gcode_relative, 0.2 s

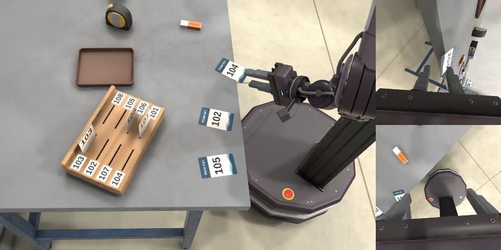R 372 56 210, 0 0 -100, 0 -100 0, 110. L 205 233 4, 89 1 -46, 46 7 88, 32. Camera 4 845 798, 27 -42 -87, -78 -63 6

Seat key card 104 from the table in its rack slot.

T2 G91 G1 X0.3 Y0.4 Z-0.3
